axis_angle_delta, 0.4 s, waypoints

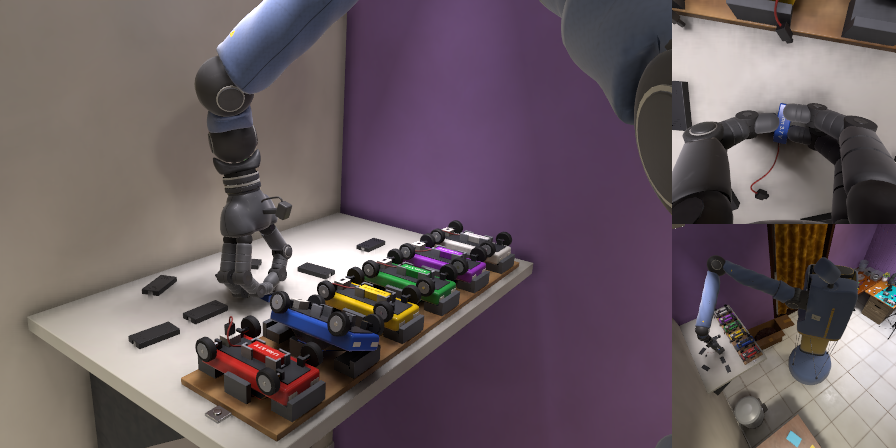R 442 -798 814, -19 9 -98, 56 83 -3, 7, tips 0 -17 159, 15 8 158, -15 16 160. Base. Camera 356 109 1231, -4 -95 -31, -100 3 3

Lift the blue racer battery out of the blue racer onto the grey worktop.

position: -0.1 0.0 -0.2; gripper: 0.0; thumb: 0.0 0.5 -0.3; index: 0.0 0.1 0.0; middle: 0.0 -0.7 -0.3
